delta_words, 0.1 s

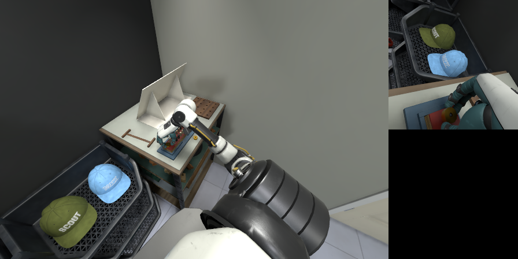R -127 534 412, 0 100 1, -97 0 -24, 20, tips 15 28 124, 24 63 126, 6 63 125, -10 40 66, -22 39 59. Base. Head -46 45. Camera 603, 1 72 69, 100 -1 0

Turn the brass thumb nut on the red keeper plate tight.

R right 0 cw 9 close 15t500505499i500496498m500498499r500501499l500500500 B500500500
